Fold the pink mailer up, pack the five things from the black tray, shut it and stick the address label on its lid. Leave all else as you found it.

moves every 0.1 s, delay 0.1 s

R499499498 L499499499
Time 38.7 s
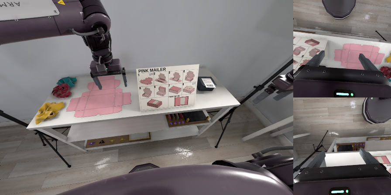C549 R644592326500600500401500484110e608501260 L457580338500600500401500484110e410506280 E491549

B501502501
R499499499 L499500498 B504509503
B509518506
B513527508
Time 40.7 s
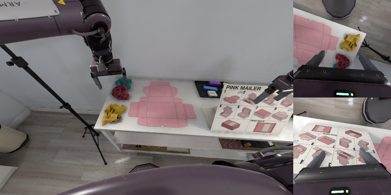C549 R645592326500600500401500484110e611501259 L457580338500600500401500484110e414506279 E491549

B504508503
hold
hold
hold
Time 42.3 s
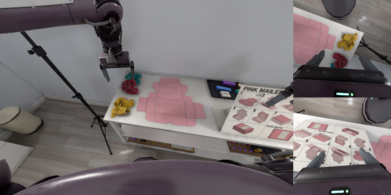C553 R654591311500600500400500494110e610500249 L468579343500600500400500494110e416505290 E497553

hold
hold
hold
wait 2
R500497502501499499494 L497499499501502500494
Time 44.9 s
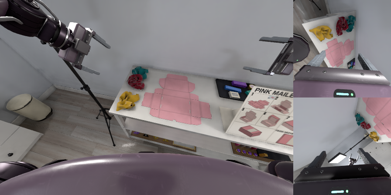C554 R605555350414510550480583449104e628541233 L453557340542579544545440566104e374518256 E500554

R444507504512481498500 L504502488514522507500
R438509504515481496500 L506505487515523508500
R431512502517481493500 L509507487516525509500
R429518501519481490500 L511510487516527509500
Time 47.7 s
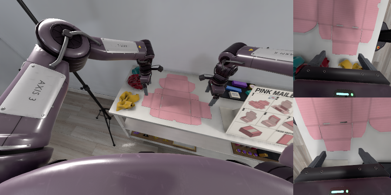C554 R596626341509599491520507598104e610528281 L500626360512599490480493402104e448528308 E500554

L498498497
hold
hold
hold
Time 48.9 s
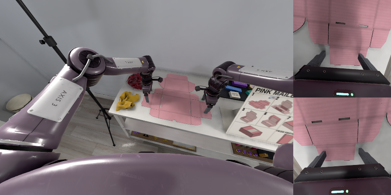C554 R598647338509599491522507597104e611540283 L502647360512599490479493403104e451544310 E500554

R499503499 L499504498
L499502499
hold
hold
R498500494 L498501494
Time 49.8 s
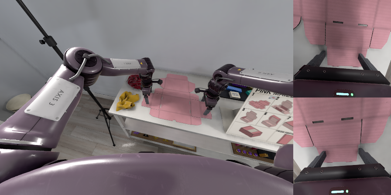C554 R597648334509599492522505597105e614540279 L501648356513599491478494403105e446543310 E500554

R493499472 L493500473499501500500
R492499469499501500500 L492500472
R491500468499501500500e512508481 L491500470499501500500
R491500467499501500500 L491500469
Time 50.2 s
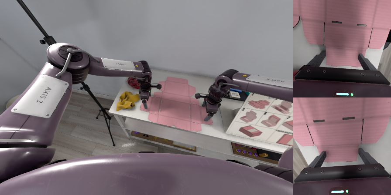C554 R595648324509599492522506597104e618541273 L499648347512599491478494403105e439541311 E500554

R492499467 L492500469
R492500468499501500500 L492500471499501500500
R493500472 L493500473
R494500476 L494500478
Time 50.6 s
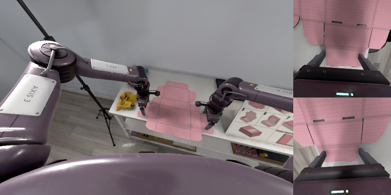C554 R592648311509599492524506597105e623544264 L496648334512599491476494403105e431539310 E500554

R495500481 L495500483
R497500489 L497500491
L498500496
hold
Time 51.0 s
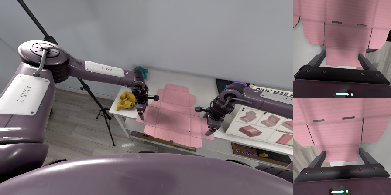C554 R590648304509599492524506597105e625545259 L494648328512599491476494403105e427539310 E500554

hold
R490489505502501508500 L503489490501501496460
R478478512506501518500 L507479480504501491460
R465476518511501528500 L512475466509501485460
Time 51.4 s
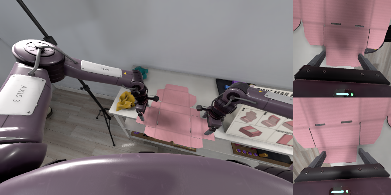C554 R587645305500600494524506597104e625545256 L495645324516598492475496403104e425538309 E500554

R455482522513501534500 L517478453511501481500
R449491528512501531500 L524482449511502479460
R446500533509501525500 L530488450510502480469
R444508534507500520500 L536497454508502483500
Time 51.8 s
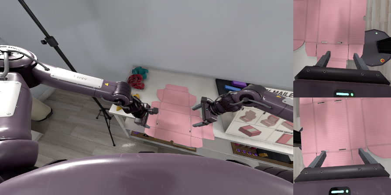C554 R567640317457590511525500597104e628548247 L505637306543590507475519405066e409539305 E500554

R447512531506500516500 L542505458507503486500e520527510
R461512521504500511500 L544508461506503488500e531529512
R477512510502500507500 L540509465506503490500e528534509
R490513503 L528515480506502493500e520531504
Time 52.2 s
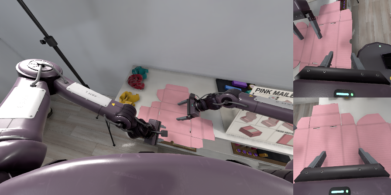C554 R548644327439578516524499597104e625549260 L523639287560579513477534409057e415550307 E500554

R496513501 L516522497505501495500e513524500
R498509500 L507525509504501497500
L503522513503501499500
R499508499501501499500 L502509513502500499500
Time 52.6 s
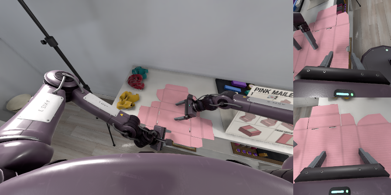C554 R547647329437576516524500597104e623550265 L530649288565574518477542412057e423562309 E500554

L502494511
L501485509499500500500
L502481511
L503481513498499501500
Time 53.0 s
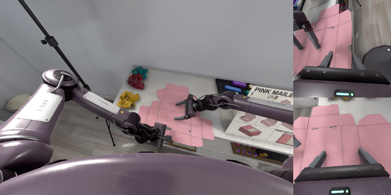C554 R547647329437576516524500597103e623550264 L530645291565574517477541412058e422559309 E500554

L504481515497499501500
L505481517496499500500
L505481518496499500500
L505483520495499501500
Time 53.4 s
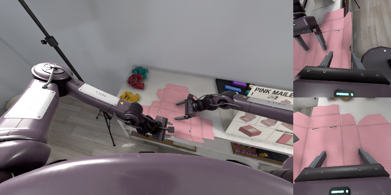C554 R547647329437576516524500597103e623550265 L531638295564576512476535409058e421554309 E500554

L506487521494499502500
L506493522493499502500
L506498523492500501500
L505503524493500501500
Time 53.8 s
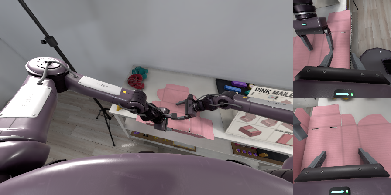C554 R547647329437576516524500597103e623550264 L534634303562578505476525406058e422550310 E500554

L505508523494499501500
L504514521497499501500
L504518518
L502520513
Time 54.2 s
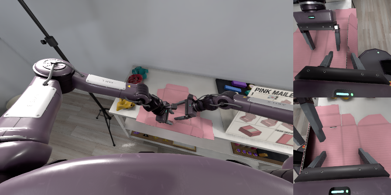C554 R547647329437576516524500597103e623550264 L536639312561579498475517405058e425551310 E500554

L500522513
L499522513
L498520511
hold
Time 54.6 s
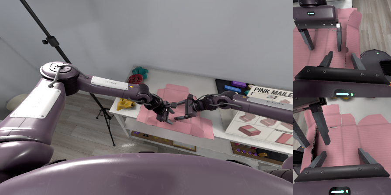C554 R547647330437576517525499597103e624551266 L538641315562578495474514404059e427554312 E500554

hold
hold
hold
hold
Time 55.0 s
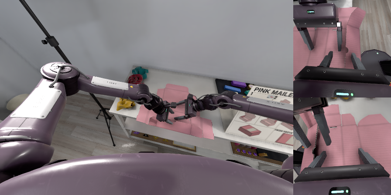C554 R547647330437576516525500597103e624551266 L538642315562578495475514404058e427555312 E500554

hold
hold
hold
hold
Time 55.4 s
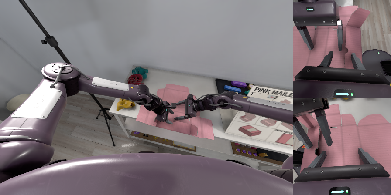C554 R547647330437576516525500597103e623551265 L538643315562578496475515404058e427555311 E500554

hold
hold
L497508505
L496499502
L494489497503499502500
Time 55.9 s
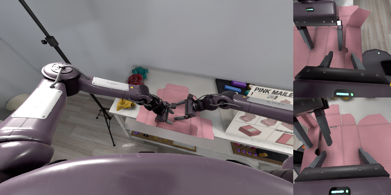C554 R547647329437576516525500597103e623551265 L538643315562579496475515404058e427555311 E500554

L491484487501499504500
L488484476498499508500
L484488465494499514500e513478504
L482489462491499518500
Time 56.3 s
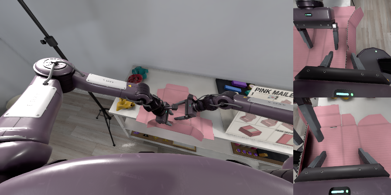C554 R547647329437576516525500597103e623550264 L534637308557582497476513404057e426550310 E500554

L487483474494500513500
L494477491498500506500
L497484498
L499494499
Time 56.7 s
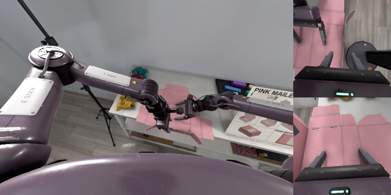C554 R546648329437576516525500597103e623551264 L529630298541591490475501403057e430542311 E500554

hold
hold
hold
hold
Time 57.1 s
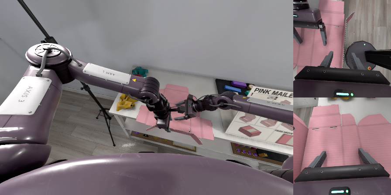C554 R547648329437576516525500597103e623551264 L529629298541591490475500403057e431541311 E500554

L499501500
hold
hold
L499500500
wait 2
R501493500500501498460 L498500500500500499534
R505479505497505497460 L496500502
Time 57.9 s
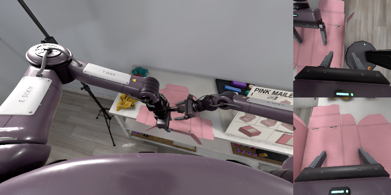C554 R547648329437576516525500597103e623551264 L529629298541591490475500403057e431541311 E500554

R514472518491515496460 L486500510500500500500
R526477526483525494500 L474501520
R530480531479530493500 L463502530
R531482532478531493460 L456504537
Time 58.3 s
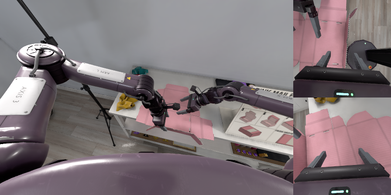C554 R553639335445582517545512588098e623548263 L523630303541591490475500403079e424540310 E500554

R533486532478530495460 L453510536501500500500
R535490532479529499460 L453517531503500499500
R537497534481529507460 L455525523505500499500
R539504536484528514460 L458529516506500499500
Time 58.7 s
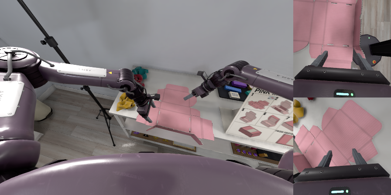C554 R569632349457590511580532551064e619544273 L504634318542590491475502403091e409541304 E500554

R541509536485528517460e478512532 L470525510505500499500
R539510535487527517460e474514534 L482518506505499499500e490506493
R531511533489523514500e470517534 L491513503506500499500
R522514528492519511500e468527530 L497509501506500498500
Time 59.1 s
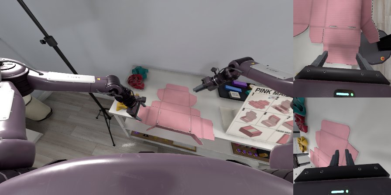C554 R586635366441580511580559505012e610548286 L490644323543590498476510404091e400544299 E500554

R512517524494514509500e466536525 L499507499505500498500
R499522517497508506500e469537518 L499505499
R489522510500502503500
R491514505
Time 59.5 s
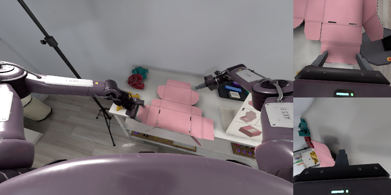C554 R592643377433572516570569482000e597561296 L490646324545589504475517405090e398545298 E500554

hold
hold
hold
hold
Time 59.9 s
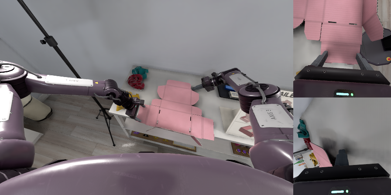C554 R590646378432571517569570482000e593566298 L490646324545589503475516404091e398545298 E500554

hold
R497498498
hold
hold
hold
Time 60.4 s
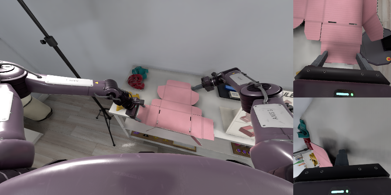C554 R589646378432571517569570483000e594565297 L490646324545589503475516404091e398545298 E500554

R485498501
R473497504
R472492501
R477483496 L499505499
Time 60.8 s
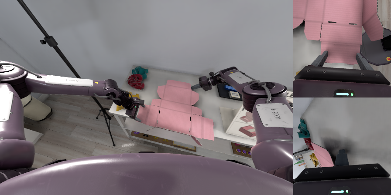C554 R584646380432571517569570483000e594563297 L490646324545589503475516404091e398545298 E500554

R485468489 L499507500499499501500
R490456482 L499510500496499502500
R489454474 L500512500495500502500
R488456470 L500513500494500502500
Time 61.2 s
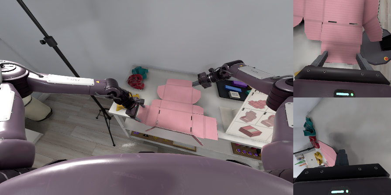C554 R578633376432571518569570482000e606552290 L489647324544590499475511404091e399545299 E500554

R487460466 L500514501495499502500
R486464463 L500514501496498502500
R488466461 L499514501498498501500
R488471458
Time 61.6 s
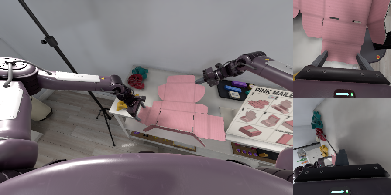C554 R573613361432571518569570483000e621544270 L490648325541590488473500404091e404546303 E500554

R486476456
R484482456498499499500 L499513500
R481493460493497492500
R477502468487496484500
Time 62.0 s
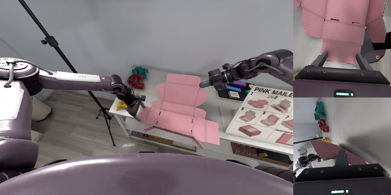C554 R569604345433572518570569482000e626544257 L490648325542590489474500404091e404546303 E500554

R476510477482495476500e485481541
R474518483478494470500e469469565
R478518491478494469500e456466572
R486514495480495472500e447469566
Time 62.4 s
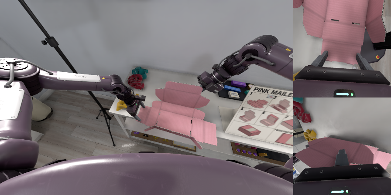C554 R560607333460591494589538474000e620537271 L489648325541590489474500403091e404546303 E500554

R488516499483496477500e441471556
R487526511490498487500e448485543
R486536523497499495500
R489543529
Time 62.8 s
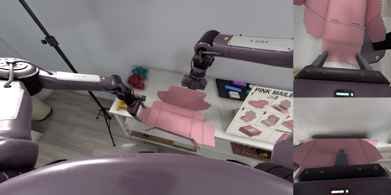C554 R554617335492595470597500475000e594527298 L491648325542590489474500403091e405546303 E500554

R491544532
R492544527
R492543519
R493540511
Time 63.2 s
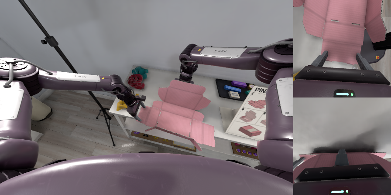C554 R550633346493595469597499476000e583536305 L490648325542590489474500403091e404546303 E500554

R495533506
R497518503
R499506501
hold
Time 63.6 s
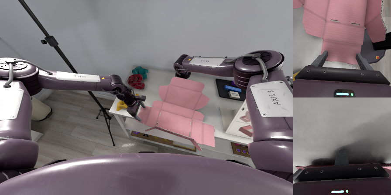C554 R548647349493595470597499476000e577544309 L490648325542590489474500403091e404546302 E500554

hold
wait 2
R501501501
R502502502500500500500
hold
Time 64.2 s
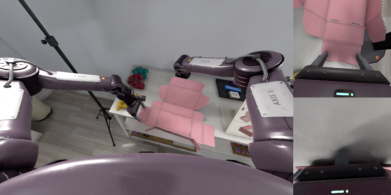C554 R548647349493595470597500476000e578544309 L490648325542590489474500403091e404546303 E500554

hold
R504500488500505500500
R507499476500508500500
R503495471501506500500
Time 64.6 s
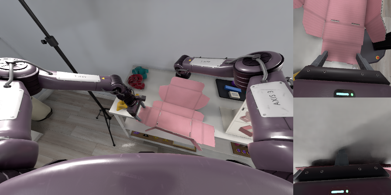C554 R550647346492595470596499471000e585544306 L491648324542590489474500403091e405546302 E500554

R495489472
R491484474503500499500e519486488
R492481477506500498500e520485486
R493483479509500497500
